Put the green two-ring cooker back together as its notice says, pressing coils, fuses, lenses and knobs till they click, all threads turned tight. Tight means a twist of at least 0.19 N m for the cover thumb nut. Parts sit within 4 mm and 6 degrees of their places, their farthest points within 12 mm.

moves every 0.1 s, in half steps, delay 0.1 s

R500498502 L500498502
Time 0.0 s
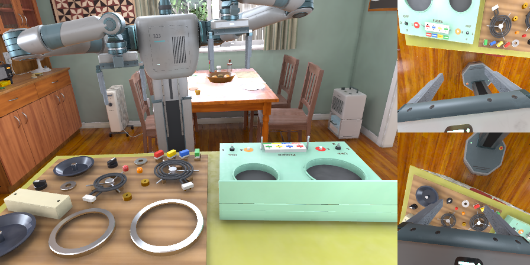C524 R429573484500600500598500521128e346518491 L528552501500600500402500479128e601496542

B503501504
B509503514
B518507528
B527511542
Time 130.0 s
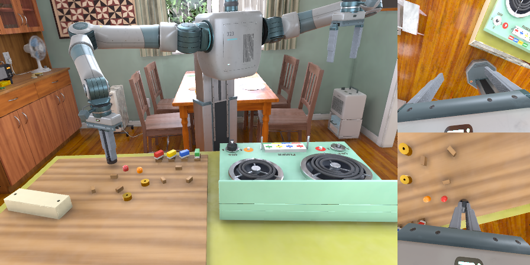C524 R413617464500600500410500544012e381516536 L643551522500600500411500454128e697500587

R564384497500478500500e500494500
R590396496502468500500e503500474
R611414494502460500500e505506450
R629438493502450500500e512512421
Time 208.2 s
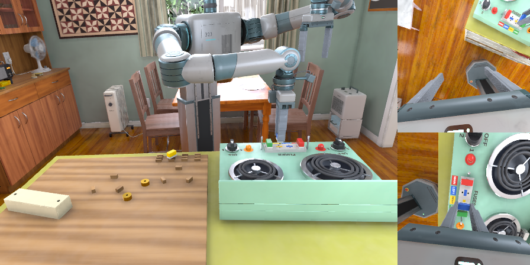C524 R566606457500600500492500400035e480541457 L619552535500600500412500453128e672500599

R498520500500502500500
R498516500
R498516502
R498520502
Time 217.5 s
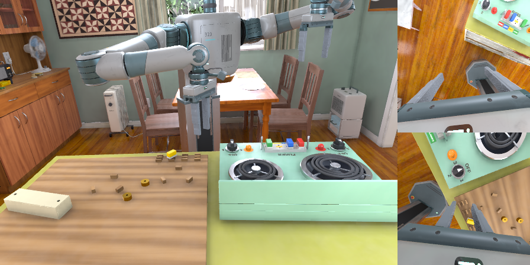C524 R492600468501600500441500419049e404536473 L619552534500600500412500453128e672500599

R378534520500520502500e389482583
R401548518500514500500
R424556515500510500500
R453554510
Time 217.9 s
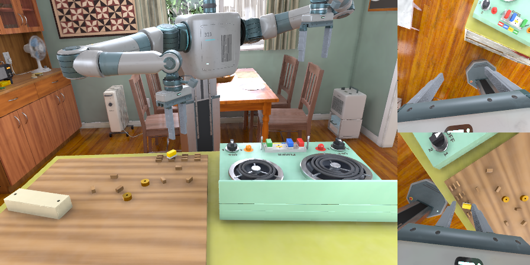C524 R472606471501600500432500426049e387534486 L619551535500600500412500453128e672500599

R475546505
R491530502
hold
R500502502
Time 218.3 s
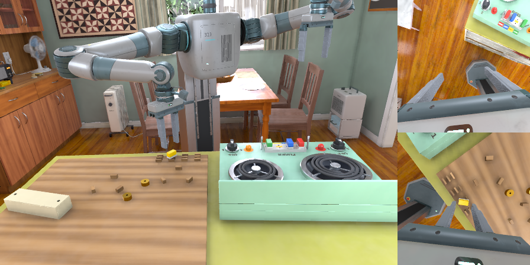C524 R468614471500600500431500427049e385535489 L619552534500600500412500453128e672500599

hold
hold
R500498502500502500500
hold
R500504502
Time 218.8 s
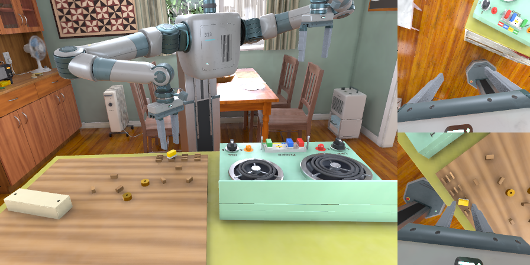C524 R467614472500600500431500428049e385535489 L619552534500600500412500453128e672500599

R502522502
R502536502
R502536502
R502530502
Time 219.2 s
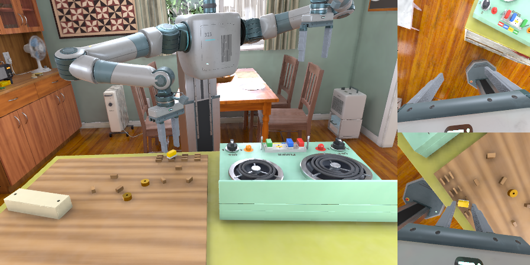C524 R468619472500600500431500428049e386536488 L619552534500600500412500453128e672500599

R500526502
R499522504
hold
hold
